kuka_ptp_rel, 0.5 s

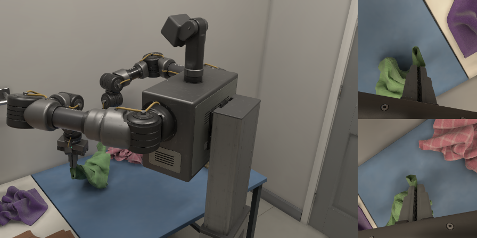R joints 89 20 -101 98 -76 -18 24, 571 -139 980, 28 -1 -96, -58 -80 -17, 3. L joints 93 19 -105 105 -71 -10 105, 516 117 977, 15 -6 -99, 93 34 12, 3. Torso joints 825. Base. Camera -439 985 1755, 44 -80 -41, -87 -49 4

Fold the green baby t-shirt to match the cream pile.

R: PTP_REL {A1 14.02, A2 6.09, A3 -11.74, A4 16.59, A5 7.21, A6 8.30, A7 26.82}
R: GRIP(2.5)
L: PTP_REL {A1 9.30, A2 1.39, A3 -3.59, A4 8.14, A5 2.96, A6 4.74, A7 -8.94}
L: GRIP(1.4)
